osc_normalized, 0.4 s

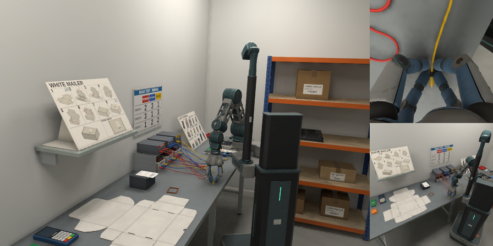R -57 360 19, -8 3 -100, -89 -46 6, 18, tips 0 -18 157, 18 0 157, 0 19 158, -18 0 158. Base. Camera -1812 789 731, 97 -13 -20, -13 -99 3

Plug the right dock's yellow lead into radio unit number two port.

[-0.001, 0.002, 0.027, 0.000, -0.005, -0.002, 0.88, 0.000, 0.034, 0.004, -0.029, 0.000, 0.004, 0.000, -0.032, 0.000, 0.040, 0.000, -0.001, 0.000, 0.000, 0.000]
